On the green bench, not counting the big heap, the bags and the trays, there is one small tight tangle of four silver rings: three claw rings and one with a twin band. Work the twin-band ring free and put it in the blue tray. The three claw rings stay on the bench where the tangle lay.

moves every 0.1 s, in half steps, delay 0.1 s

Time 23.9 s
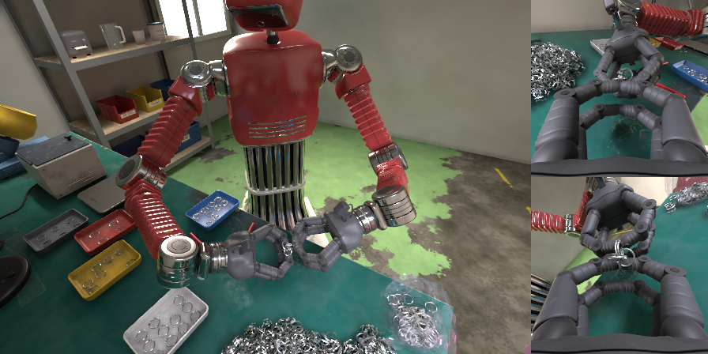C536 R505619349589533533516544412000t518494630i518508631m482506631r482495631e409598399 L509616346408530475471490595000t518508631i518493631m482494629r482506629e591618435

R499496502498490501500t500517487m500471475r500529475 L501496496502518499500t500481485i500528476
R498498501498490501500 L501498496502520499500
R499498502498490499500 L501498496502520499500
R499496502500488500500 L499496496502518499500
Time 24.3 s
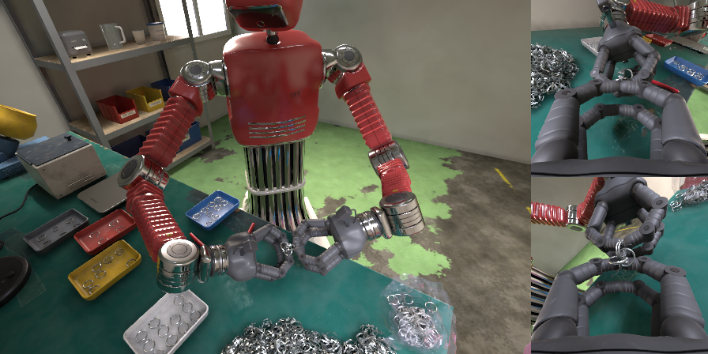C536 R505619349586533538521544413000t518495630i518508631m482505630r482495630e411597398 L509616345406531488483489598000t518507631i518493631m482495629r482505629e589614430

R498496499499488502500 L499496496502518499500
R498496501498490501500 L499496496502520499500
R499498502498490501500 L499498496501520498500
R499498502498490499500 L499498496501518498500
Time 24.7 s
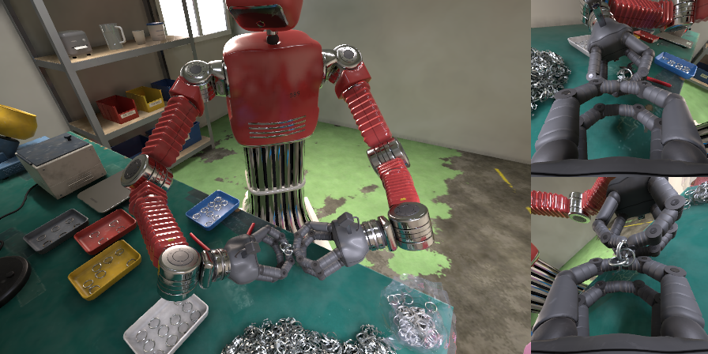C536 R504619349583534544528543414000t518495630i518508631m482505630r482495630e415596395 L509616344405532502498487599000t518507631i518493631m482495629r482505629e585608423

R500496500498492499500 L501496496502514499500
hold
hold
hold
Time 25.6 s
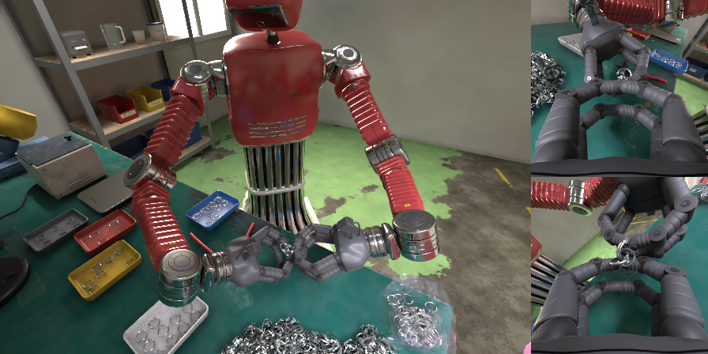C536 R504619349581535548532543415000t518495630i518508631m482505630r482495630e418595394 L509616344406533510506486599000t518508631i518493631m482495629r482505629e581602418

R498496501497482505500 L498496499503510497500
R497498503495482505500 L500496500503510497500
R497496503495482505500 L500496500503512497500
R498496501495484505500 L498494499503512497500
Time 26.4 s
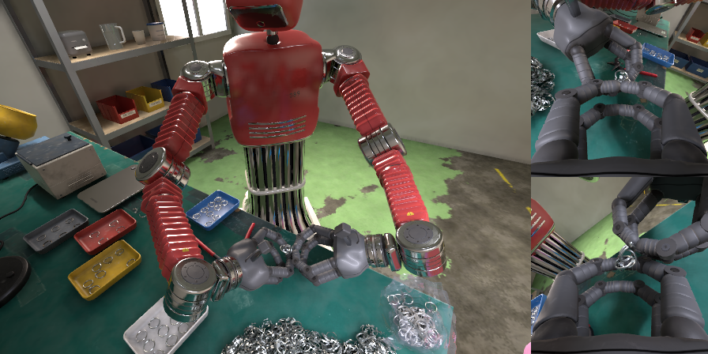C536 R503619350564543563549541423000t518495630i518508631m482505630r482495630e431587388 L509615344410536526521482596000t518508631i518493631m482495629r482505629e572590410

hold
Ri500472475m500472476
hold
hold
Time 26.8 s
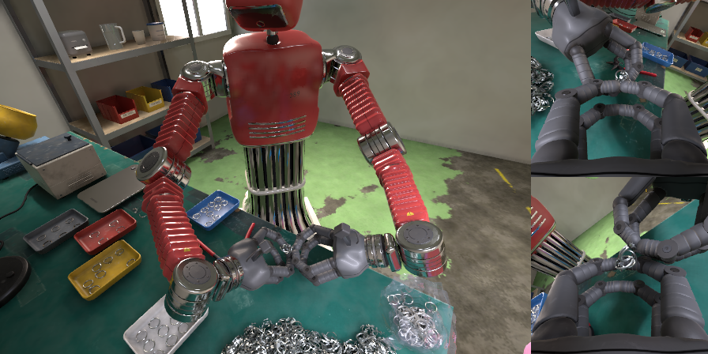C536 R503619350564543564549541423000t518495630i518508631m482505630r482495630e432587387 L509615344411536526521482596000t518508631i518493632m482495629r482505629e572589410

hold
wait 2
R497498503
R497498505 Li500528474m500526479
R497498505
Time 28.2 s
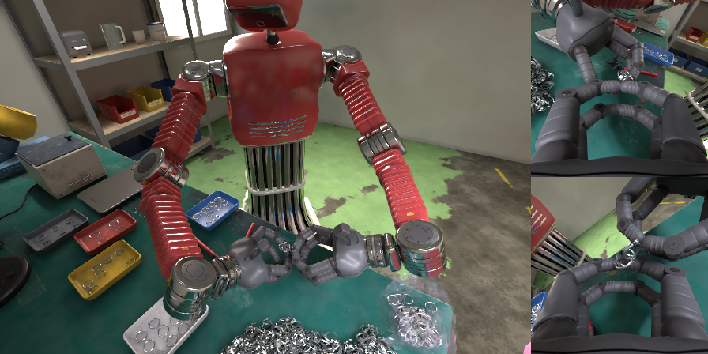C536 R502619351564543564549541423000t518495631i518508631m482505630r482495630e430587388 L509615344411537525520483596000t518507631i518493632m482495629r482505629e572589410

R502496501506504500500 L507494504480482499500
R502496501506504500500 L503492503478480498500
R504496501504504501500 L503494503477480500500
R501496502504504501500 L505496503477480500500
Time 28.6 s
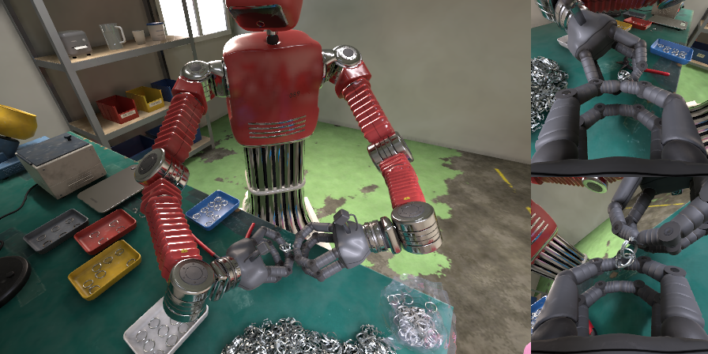C536 R502619351566540564547544424000t518495631i518508631m482505630r482495630e430588388 L510615343409540507506498600000t518507631i518493632m482495629r482505629e583600417

R499496502506504500500 L503494503479480501500e525542538
R501498502506504500500 L503494503480480499500
R504498501506504500500 L505494503478482498500
R502496501506504500500 L505496503477482500500
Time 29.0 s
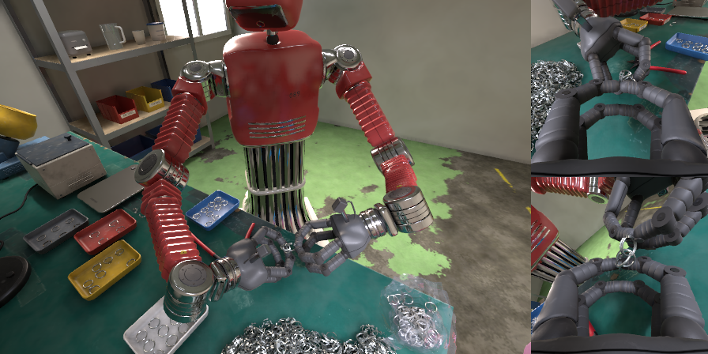C536 R503619351567538563545547424000t518495631i518508631m482505630r482495630e430589388 L511614343410541487492513599000t518507631i518493632m482495629r482505629e589609426

R501496502506504500500 L503496503477480500500
R501496502504504501500 L503496503480480499500
R502496501504504501500 L503494503480480499500
R502496501506504500500 L503494503478482498500
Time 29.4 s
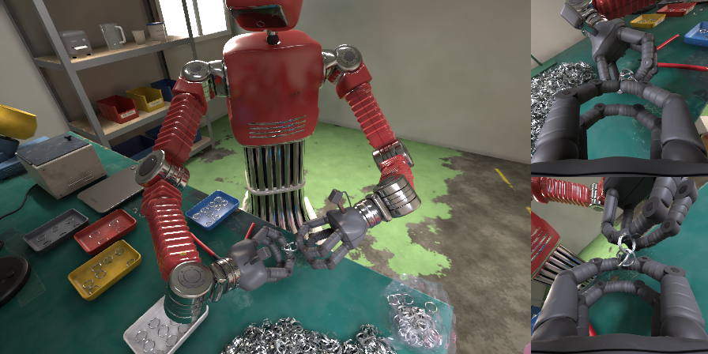C536 R503618351569536563542551425000t518495631i518508631m482505630r482495630e430590389 L512614343413537468478529593000t518507631i518493632m482495629r482505629e594615433

R501498502506504500500 L503496503478482498500
R501498502506504502500 L503496503480480499500
R502496501506504502500 L503494503480480499500
R502496501504504499500 L505494503478482498500
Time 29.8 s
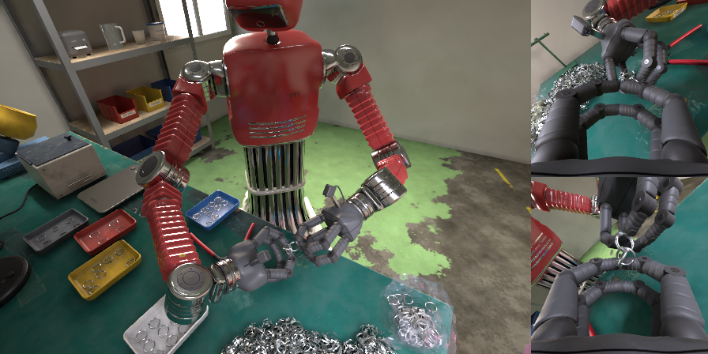C536 R504618351571533562540554426000t518495631i518508631m482505630r482495630e430590389 L512613343419532450466544583000t518507631i518493632m482495629r482505629e596620440

R501496502502504499500 L503496503485488500500
R499498502
R499498502500500500500
hold
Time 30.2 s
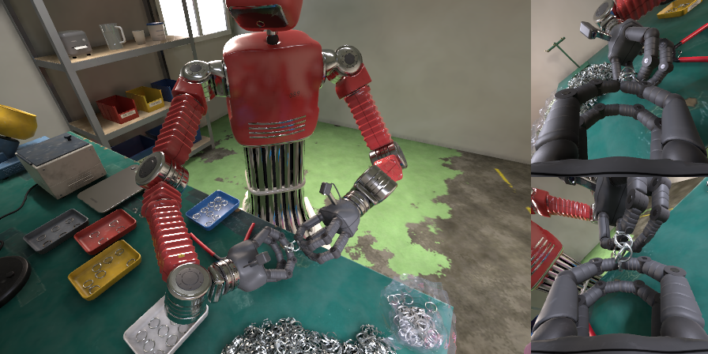C536 R504618351572531561539556426000t518495631i518508631m482505630r482495630e429591389 L513613343423528442460550577000t518507631i518493632m482495629r482505629e596623445

hold
hold
L500496500
L499496498
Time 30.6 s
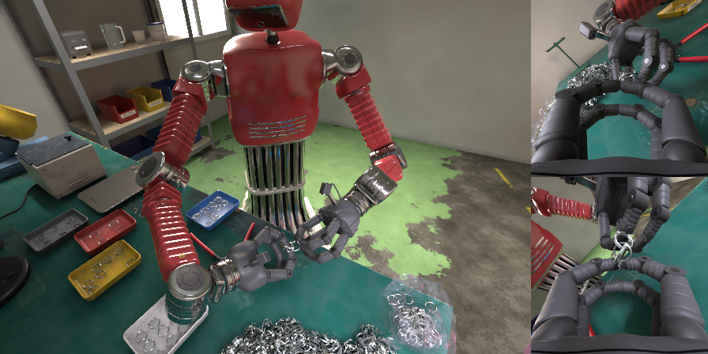C536 R504618351572531562539556426000t518495631i518508631m482505630r482495630e429591389 L513613343423528442460550577000t518507631i518493632m482495629r482505629e596623445

L499498496
L500498494
L500498494i500525480m500526480r500474480
L499498496t500484488i500522483m500523483r500477484
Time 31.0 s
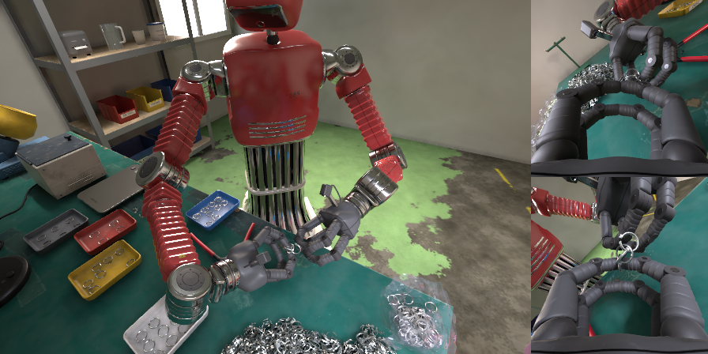C536 R504618351572531562539556426000t518495631i518508631m482505630r482495630e429591389 L513613341423528442460550577000t518507631i518496630m482495630r482505629e596623444

L501496496t500486490i500519487m500520487r500480487
L503496495t500489492i500516489m500516489r500484489
L503496495t500490493i500514491m500515491r500485491
L502496494t500489492i500515490m500516490r500485490
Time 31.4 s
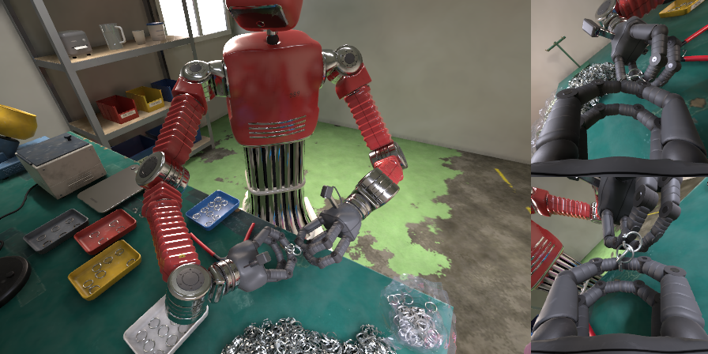C536 R504618351572531562539556426000t518495631i518508631m482505630r482495630e429591389 L513613340423528442460550577000t518507631i518496630m482495630r482505630e595622443

L502494494m500516489r500484489
L502496492t500488491i500516489m500517488r500483488
L503496490
L503496488
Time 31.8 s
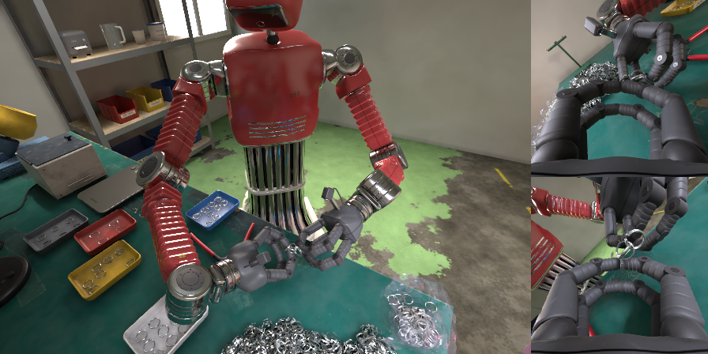C536 R504618351572531562539556426000t518495631i518508631m482505630r482495630e429591389 L514613338423528442460550577000t518506631i518496630m482495631r482505630e595622442

L501496490t500489493r500484489
L500496494r500483489
Lt501489492i500517488m500518487r500482488
Lt501488492i500518488m500519487r500482487
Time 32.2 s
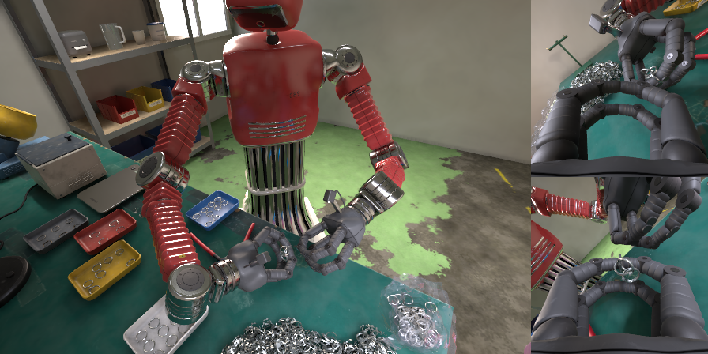C536 R504618351572531562539556426000t518495631i518508631m482505630r482495630e429591389 L514613336423528442460550577000t518506630i518496630m482495631r482505630e594621440

Lt500488491i500518487m500519486r500481486
Lt500487491i500519486m500520485
R498496499492494506500 L514496508503500497500t500492493i500513490m500514489r500486489e507502506
R497496497480488513500 L535494517505500495500t500504498i500498497m500499496r500501496
R499494496475486516500 L548492523508502494500t500517500i500483500m500483500r500517500
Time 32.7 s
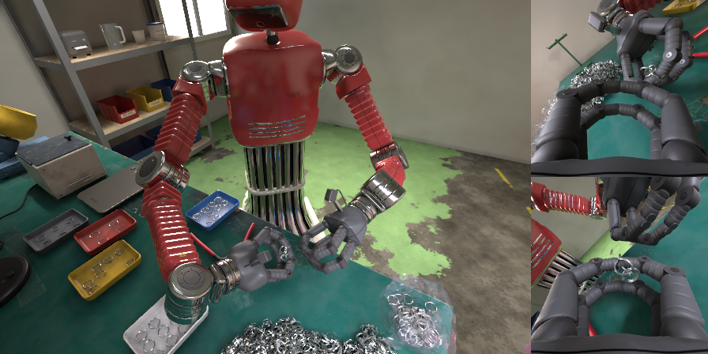C536 R504618350569536562539554425000t518495631i518508631m482505630r482495630e430590389 L516613337424530443461550577000t519506630i518496630m482495630r482505630e595621441

R499496498473484518500 L554492525510502494500t500519502i500479502m500480501r500520501
R501500496473482518500 L550492522510502494500
R504500493472482519500 L551494520510502494500t500506501i500491501m500492501
R504502491472484519500 L551494518510502494500t500501500i500497500r500503501
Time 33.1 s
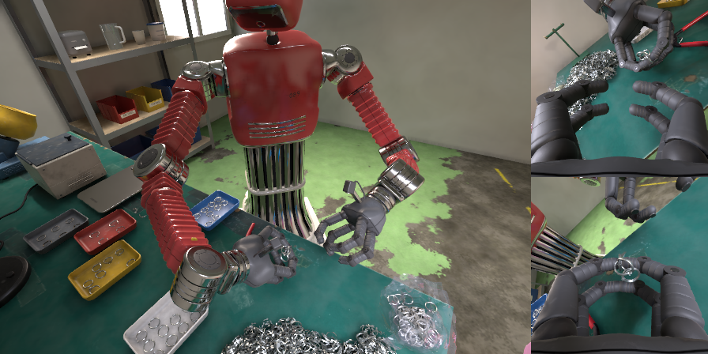C536 R503619349556556561542544421000t518495631i518508631m482505630r482495630e431584386 L527612342424537446464546581032t519525631i518477631m482476631r482523630e603618444

R504502491471484517500 L554494516510502494500t500499499
R506502491473484518500 L552494514510502494500
R506502491473484518500 L553494512510502494500i500501500r500499500
R507502489472484519500 L555496512510502494500t500499500m500501500
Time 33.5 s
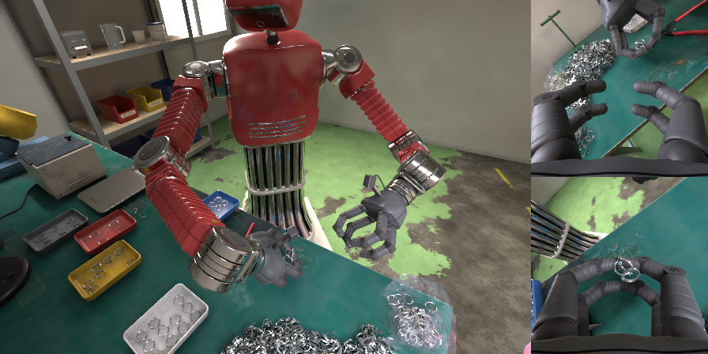C536 R504621347540575553547533418000t518495631i518508631m482505630r482495630e435578384 L538612345425544450467541585033t519524630i518475631m482476631r482525631e611614446

R506502491473484518500 L553494512510502494500
R508502492473484518500 L553496510507502496500r500499500e520486510
R506502491473484518500 L553496510505500497500e517490513
R508500492473484518500 L537496508502500499500
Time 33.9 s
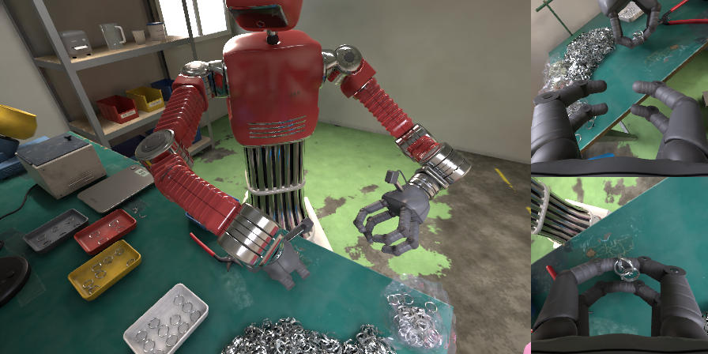C536 R505623344523589540553523418000t518495631i518508631m482505630r482495630e438573383 L550611347426549453469537588032t519524630i518476631m482476631r482524631e617610448

R508502492473482518500
R508502492472482519500
R508502494470484519500
R508498494471484517500
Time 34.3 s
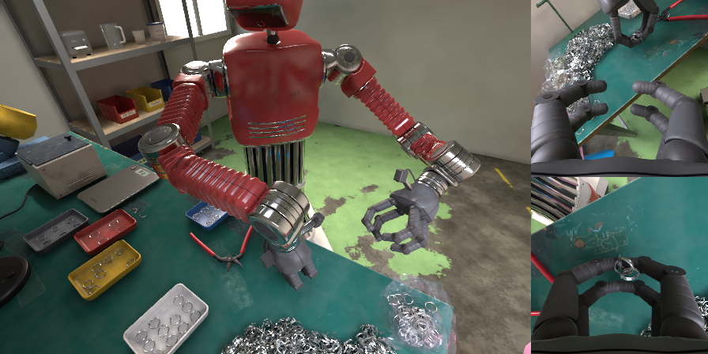C536 R506624341506597523561515422000t518495631i518508631m482505630r482495630e441569382 L554611348427550454469536588032t519524630i518476631m482476631r482524631e619609449

R508496494473484518500
R510494492473482516500
R510494492474478514500
R508494494475478510500
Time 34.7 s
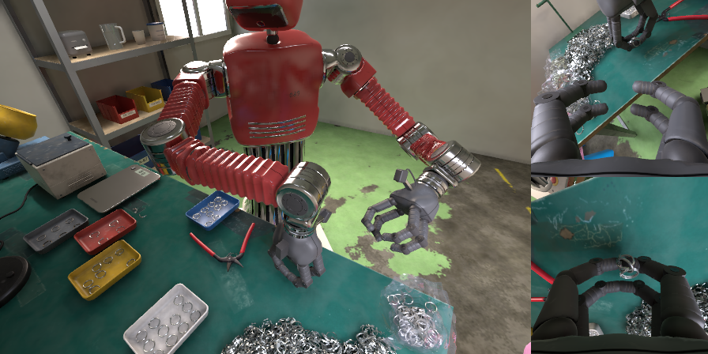C536 R508624339493600503569507428000t518495631i518508631m482505630r482495630e443566382 L554611348427550454469537588032t519524630i518476631m482476631r482524631e619609449

R510492494473476509500
R510492494473476509500
R510494494475476510500
R510492494475476510500
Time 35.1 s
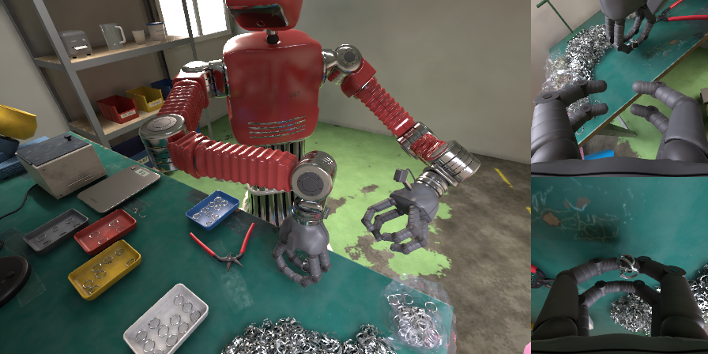C536 R510623337487597481581500441000t518495631i518508631m482505630r482495630e443563382 L554611348427550454469537588032t519524630i518476631m482476631r482524631e619609449

R510492494475478510500
R510492494473476509500
R512494495475476510500
R511494497475476510500
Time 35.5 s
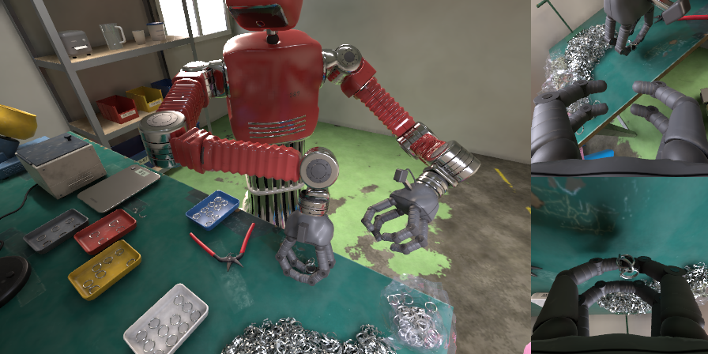C536 R512622335485591460590496457000t518495631i518508631m482505630r482495630e443561381 L554611348427550454469537588032t519524630i518476631m482476631r482524631e619609449

R511492497473476509500
R509492496473478509500
R507494498475478510500
R506494500475476510500e498478499
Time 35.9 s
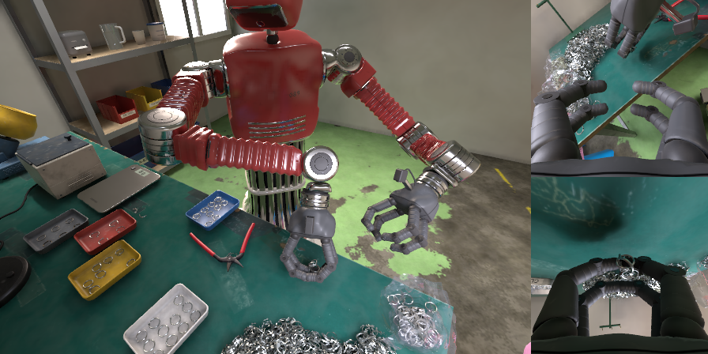C536 R514621333487580441596496474000t518495631i518508631m482505630r482495630e443559381 L554611348427550454469537588032t519524630i518476631m482476631r482524631e619609449

R504494501473476509500e498464499
R505492503473476509500e506460500
R505494505475478510500e506462502
R503494505475476510500e512462503
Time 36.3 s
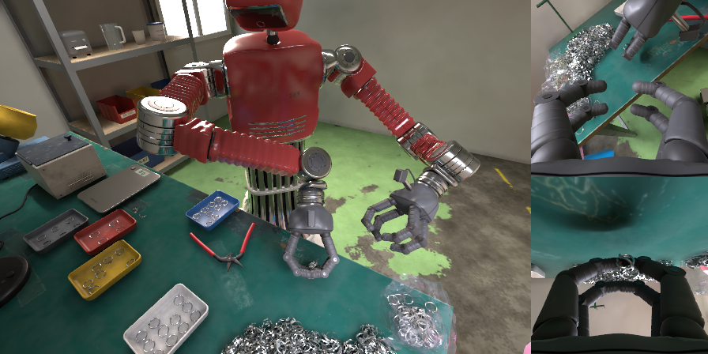C536 R516620332494566425600500492000t518495631i518508631m482505630r482495630e443553381 L554611348427550454469536588032t519524630i518476631m482476631r482524631e619610449

R502494507475476510500e514462504
R502496507475476510500
R501496504475478510500
R501496502481484508500
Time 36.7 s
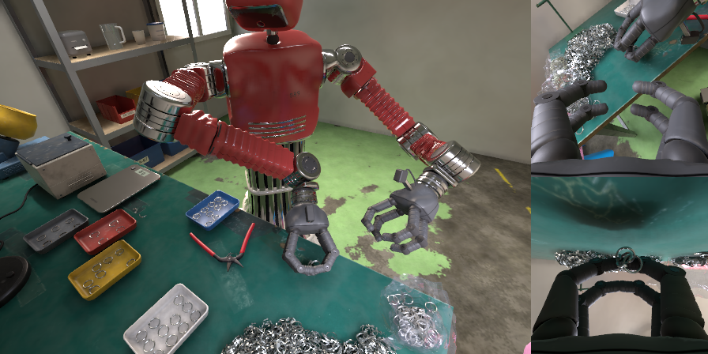C536 R517619333504550414599508509000t518495631i518508631m482505630r482495630e445546382 L554611348427550454469536588032t519524630i518476631m482476631r482524631e619609449

R501496502
hold
hold
hold
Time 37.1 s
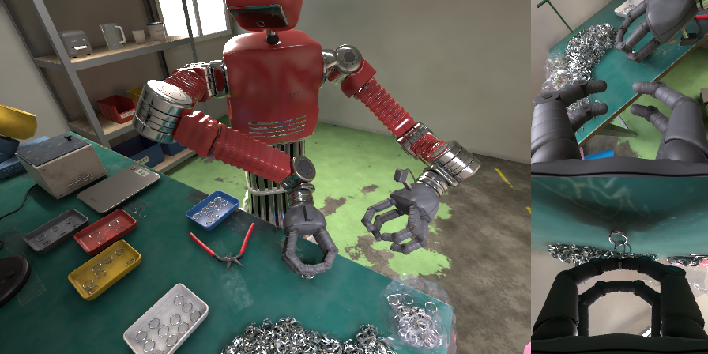C536 R517619333507545411599511513000t518495631i518508631m482505630r482495630e445546382 L554611348427550454469537588032t519524630i518476631m482476631r482524631e619609449

hold
hold
hold
R499496502 L498498501
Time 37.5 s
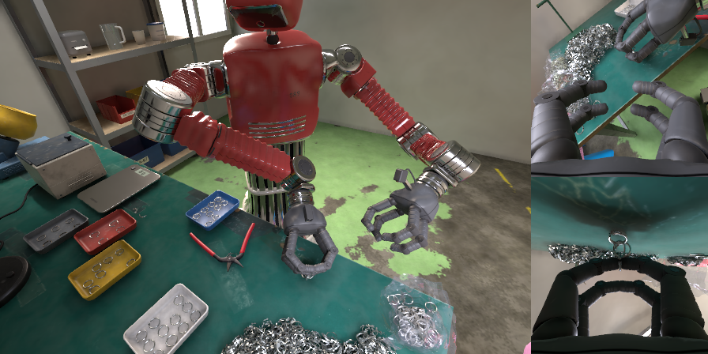C536 R517619333507545411599511513000t518495631i518508631m482505630r482495630e445546382 L554611348427550454469537588032t519524630i518476631m482476631r482524631e619609449

R499492502 L488500499504502507500t500497500i500504500m500504500r500496500
R499488504 L474504497509502515500t500496500i500505500m500505500r500495500
R497486505500498500500 L468506496510502517500t500496500i500505500m500505500r500495500
R497484505500496500500 L466506495510504517500t500497500
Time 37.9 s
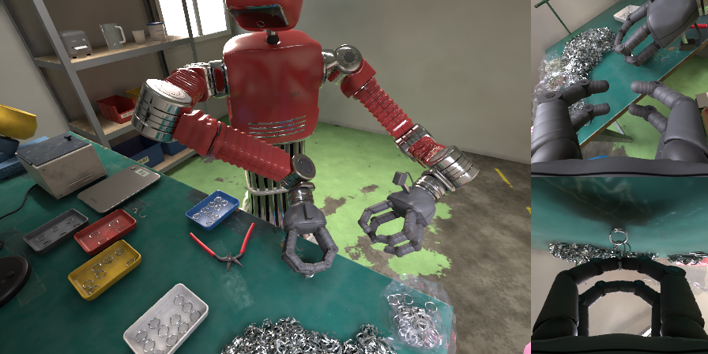C536 R517618334507545411599511513000t518495631i518508631m482505630r482495630e445546382 L550612347423546456468531590025t519521631i518480631m482480631r482520631e617610448

R497480505501494498500 L468504496510504517500t500497498i500506497m500507497r500493497
R497478505502490499500 L468504496511504520500t500501500i500501500m500501500r500499500
R495476503502486499500 L468504496509502519500t500501500i500501500m500501500r500499500
R497472503503484497500 L468504496510502517500t500500501i500498501m500497501r500503501
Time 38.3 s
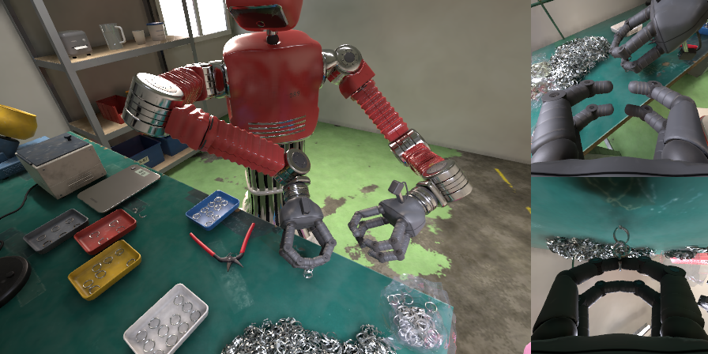C536 R516614334513546412598510519000t518495631i518508631m482505630r482495630e441543382 L543614346416539462467519593019t519519630i518484629m482484630r482516630e611613445

R498470501505484497500 L468504496510504517500i500499501
R498468501505482497500 L468502496510504517500
R499472502505484497500 L468504496510502517500
R499474502503486497500 L468504496510502517500
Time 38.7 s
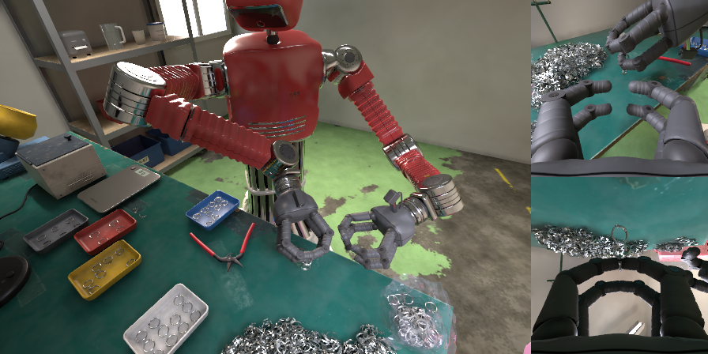C536 R516609335524549416595507532000t518495631i518508631m482505630r482495630e433537384 L536615345411531467468508594020t519518630i518482631m482482630r482518630e606616443

R501478502503488497500 L468504496509502515500
R499482502502492499500 L470502496504502507500
R499488502 L482502497501500502500
R500494500500498500500
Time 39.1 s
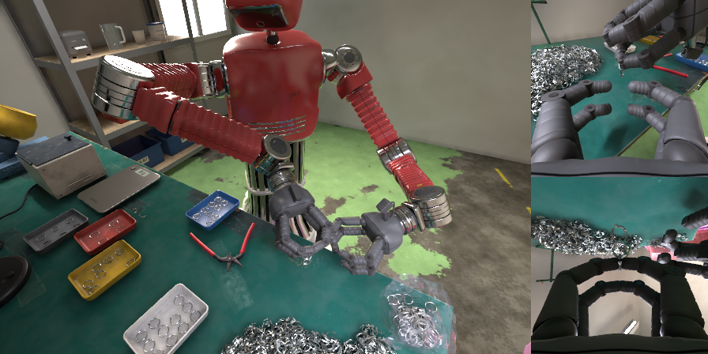C536 R516605335531550419592505538000t518495631i518508631m482505630r482495630e427534385 L529616344408524470469500595020t519518630i518482631m482482630r482518630e600618441

R500496500 L499498502500500500500
hold
hold
L491502496504512507500t500498500i500502500m500501500r500498500
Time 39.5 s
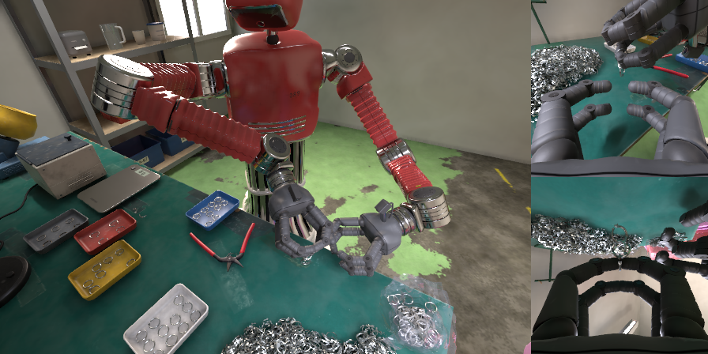C536 R516605335532550419592505539000t518495631i518508631m482505630r482495630e427534385 L529616344408524469469500595020t519518630i518482631m482482630r482518630e600618441

L480508489509524513500t500499500i500501500r500499500
L475510485510528515500t500495498i500508497m500507497r500492497
L476510488509528515500t500499500i500501500m500501500r500499500
L478508490509526515500i500501500m500501500r500499500
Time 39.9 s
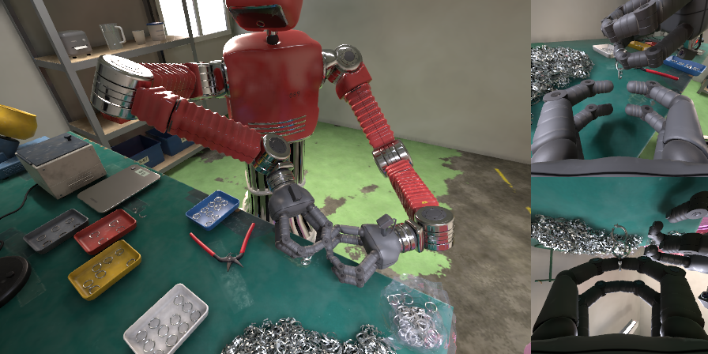C536 R516605335531550419592505539000t518495631i518508631m482505630r482495630e427534385 L525618342402517486485492599013t519515630i518486630m482485629r482514629e593615433

L476508489509524515500t500495498i500509496m500509497r500492496e431458440
L472506495506516510500t500499501i500500501m500501501r500500501e439472457
L469502500503508503500t500497499i500505498m500505498r500495498e465490484
L477500502t500502502i500495503m500496503r500504503e486502496
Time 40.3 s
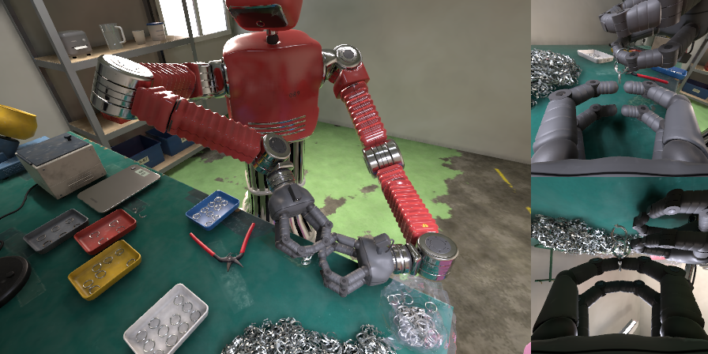C536 R516605335531550419592505539000t518495631i518508631m482505630r482495630e427534385 L520620341400508502501487599007t519513630i518490629m482489629r482511629e580607422

L483498502m500497502e493504502
L487498501t500502501i500496502
L491498502
hold
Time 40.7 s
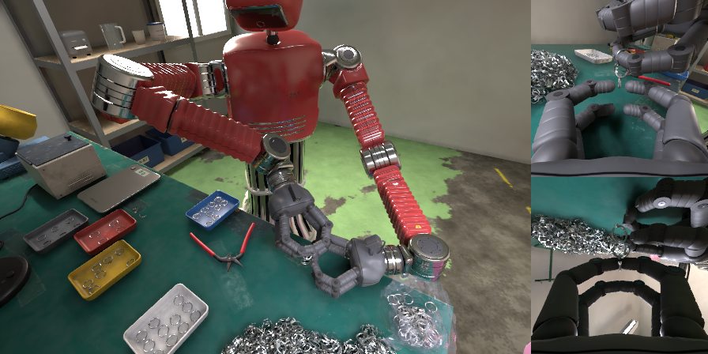C536 R516605335531550419592505539000t518495631i518508631m482505630r482495630e427534385 L516620341400508502501486599012t519514631i518486631m482486631r482514631e578607421

hold
Rt500517487i500472474
hold
hold
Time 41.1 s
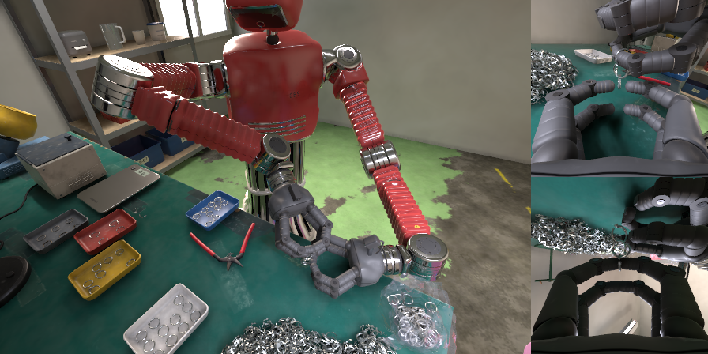C536 R516605335531550419592505539000t518495631i518508631m482505630r482495630e427534385 L516620341400509502501486599013t519515631i518486631m482486631r482514631e578608421

hold
Rt500517485i500475480m500473477r500527477
Rt500517486i500475479r500527476
hold
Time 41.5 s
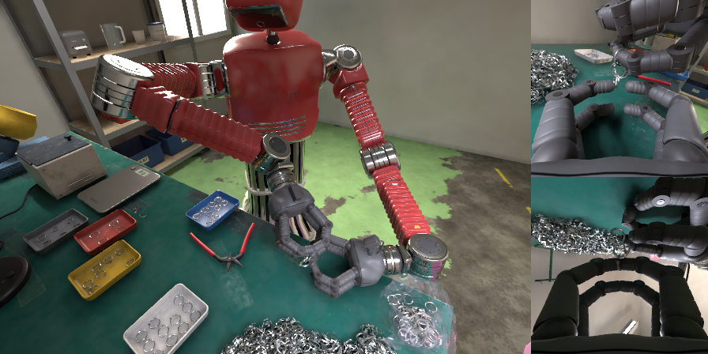C536 R516605335531550419592505539000t518496630i518506629m482505630r482495630e427534385 L516620341400509502501486599013t519515631i518486631m482486631r482514631e578608421

hold
hold
L499498498489488501500
Rt500514489i500478484m500476481r500524481 L497498497481480501500
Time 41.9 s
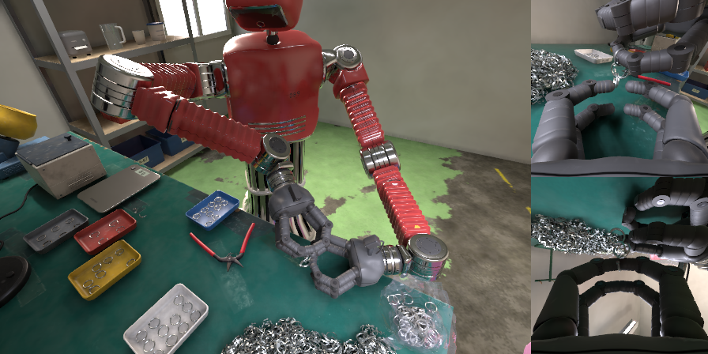C536 R516605335531550419592505539000t518496629i518506629m482505630r482495630e427534385 L516620340400509501500487599013t519515631i518486631m482486631r482514631e578608421

Rt500510493i500483489m500481487r500519487 L499498498481478501500e501550544
Rt500507495i500488493m500486491r500515491 L495492497481482501500e466546536
L496498499485484500500e440544530
Rt500508494i500487492m500485490r500515490 L500500500492490500500
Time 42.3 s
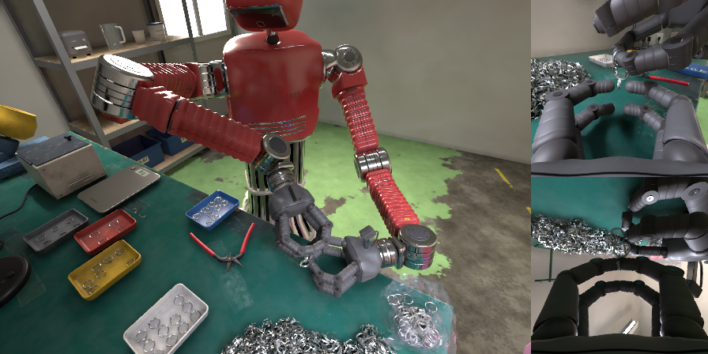C536 R516605335531550419592505539000t518496630i518505629m482505631r482495631e427534385 L515620339401507485485501599013t519515631i518486631m482486631r482514631e577617429

L502500501
Rt500507495i500488492
hold
L499496502
